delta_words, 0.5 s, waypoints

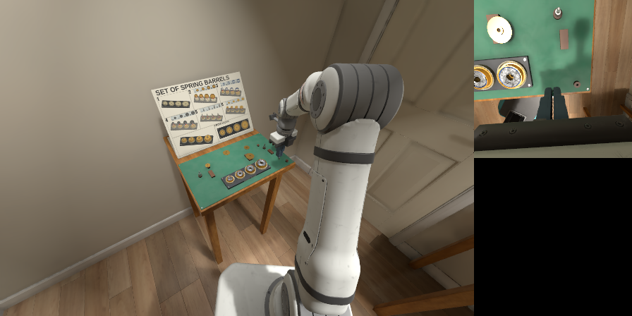R 192 528 573, 0 100 1, 85 -1 53, 2. Base. Camera 595, 0 70 72, 100 0 0

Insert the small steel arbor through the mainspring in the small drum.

R left 131 up 6 near 57 tipaway 0 close 2 B500500500
